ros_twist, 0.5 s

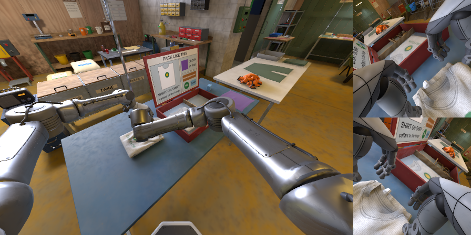R 630 128 79, 1 7 -100, 79 -62 -4, 39, tips 14 23 134, 25 78 135, 7 79 135, -12 79 131. L 734 214 79, -7 0 -100, -44 90 4, 39, tips 14 -23 134, 25 -79 135, 7 -78 135, -11 -79 131. Base. Head 0 42. Camera 141 2 648, 74 0 -67, 0 -100 0

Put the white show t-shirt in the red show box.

right_twist: {linear: {x: 0.017, y: -0.018, z: -0.052}, angular: {x: 0.05, y: 0.10, z: 0.00}}
right_gripper: {position: 0.040}
right_thumb: {thumb_x: 0.000, thumb_y: 0.000, thumb_z: 0.000}
right_index: {index_x: 0.000, index_y: 0.000, index_z: 0.000}
right_middle: {middle_x: 0.000, middle_y: 0.000, middle_z: 0.000}
right_ring: {ring_x: 0.000, ring_y: 0.000, ring_z: 0.000}
left_twist: {linear: {x: 0.015, y: -0.027, z: -0.054}, angular: {x: 0.12, y: 0.02, z: -0.07}}
left_gripper: {position: 0.040}
left_thumb: {thumb_x: 0.000, thumb_y: 0.000, thumb_z: 0.000}
left_index: {index_x: 0.000, index_y: 0.000, index_z: 0.000}
left_middle: {middle_x: 0.000, middle_y: 0.000, middle_z: 0.000}
left_ring: {ring_x: 0.000, ring_y: 0.000, ring_z: 0.000}
cmd_vel: {linear: {x: 0.000, y: 0.000}, angular: {z: 0.000}}
head: {pan: 0.00, tilt: 0.00}
